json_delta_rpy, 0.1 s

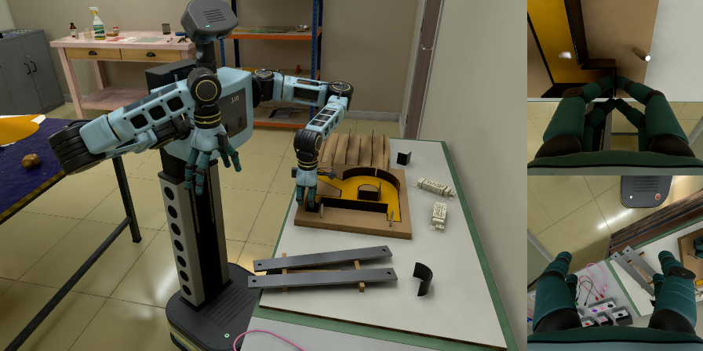R 337 -271 326, 0 0 -100, 0 100 0, 112, tips 19 -66 131, 19 66 131, -19 66 131, -19 -66 131. L 378 76 76, 0 0 -100, 42 -91 0, 0, tips 18 6 131, 19 -7 130, -19 -5 130, -19 6 130. Base. Camera 957 -815 794, -56 66 -50, 77 63 -3

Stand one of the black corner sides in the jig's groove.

{}
